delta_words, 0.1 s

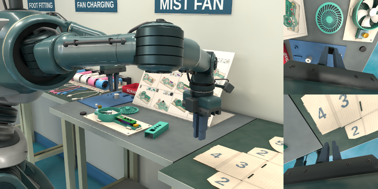R 165 354 827, 0 100 0, 52 0 -86, 10. L -130 356 1369, 0 100 1, -81 1 -59, 16. Base. Camera 452, 0 27 96, 100 0 0

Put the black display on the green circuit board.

R right 0 L right 12 down 1 near 52 ccw 2 close 6 B500500500
